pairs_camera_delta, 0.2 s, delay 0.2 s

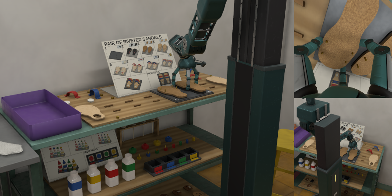R 210 -73 2049, 1 95 32, -84 18 -51, 110, tips 0 -66 153, 47 27 152, -61 35 154. Base. Camera 636, -1 -95 -32

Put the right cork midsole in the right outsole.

position x=+0 y=+6 z=+2 rotation rx=+0.1 ry=+0.0 rz=+0.0 grip=-15 thumb thumb_x=+1 thumb_y=+15 thumb_z=+0 index index_x=-7 index_y=-14 index_z=-1 middle middle_x=+3 middle_y=-12 middle_z=+1 | base forward=+0 left=+0 turn_left=+0.0
